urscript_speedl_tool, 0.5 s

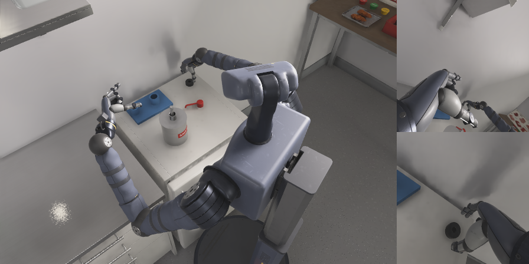R -86 1158 1293, 0 100 0, -62 0 79, 73, tips 15 3 125, 24 92 126, 6 91 125, -10 40 66, -21 39 60. L -279 799 795, 67 14 73, 70 20 -68, 72, tips 15 12 123, 16 -105 124, 6 -44 74, -10 -40 67, -21 -39 59. Base. Camera 1220, -2 79 61, 100 3 0

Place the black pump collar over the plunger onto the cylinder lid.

speedl(in_tool([-0.001, -0.001, 0.060, 0.00, 0.00, 0.00]), a=5) # right
rq_move(98) # right
set_thumb([0.000, 0.017, 0.000]) # right
set_index([0.000, -0.014, 0.000]) # right
set_middle([0.000, -0.015, 0.000]) # right
set_ring([0.000, 0.000, 0.000]) # right
set_little([0.000, 0.000, 0.000]) # right
speedl(in_tool([0.000, 0.000, 0.000, 0.00, 0.00, 0.00]), a=5) # left
rq_move(64) # left
set_thumb([0.000, 0.000, 0.000]) # left
set_index([0.000, 0.000, 0.000]) # left
set_middle([0.000, 0.000, 0.000]) # left
set_ring([0.000, 0.000, 0.000]) # left
set_little([0.000, 0.000, 0.000]) # left
set_base([0.000, 0.000, 0.000])
